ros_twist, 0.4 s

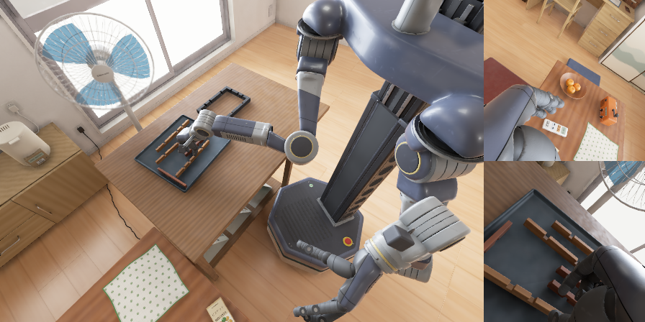R 526 -285 59, 0 0 -100, 57 -82 0, 10, tips 15 29 125, 16 65 126, 6 43 75, -10 40 66, -22 39 60. L 403 301 306, 67 -55 -50, -46 -83 31, 96, tips 15 12 123, 21 -106 124, 4 -106 125, -13 -107 122, -28 -104 102. Base. Camera 514 338 815, -17 -54 -82, -93 37 -5

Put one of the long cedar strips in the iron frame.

right_twist: {linear: {x: 0.003, y: 0.003, z: -0.041}, angular: {x: 0.00, y: 0.00, z: 0.00}}
right_gripper: {position: 0.010}
right_thumb: {thumb_x: 0.000, thumb_y: 0.000, thumb_z: 0.000}
right_index: {index_x: 0.000, index_y: 0.000, index_z: 0.000}
right_middle: {middle_x: 0.000, middle_y: 0.000, middle_z: 0.000}
right_ring: {ring_x: 0.000, ring_y: 0.000, ring_z: 0.000}
right_little: {little_x: 0.000, little_y: 0.000, little_z: 0.000}
left_twist: {linear: {x: 0.000, y: 0.000, z: 0.000}, angular: {x: 0.00, y: 0.00, z: 0.00}}
left_gripper: {position: 0.096}
left_thumb: {thumb_x: 0.000, thumb_y: 0.000, thumb_z: 0.000}
left_index: {index_x: 0.000, index_y: 0.000, index_z: 0.000}
left_middle: {middle_x: 0.000, middle_y: 0.000, middle_z: 0.000}
left_ring: {ring_x: 0.000, ring_y: 0.000, ring_z: 0.000}
left_little: {little_x: 0.000, little_y: 0.000, little_z: 0.000}
cmd_vel: {linear: {x: 0.000, y: 0.000}, angular: {z: 0.000}}
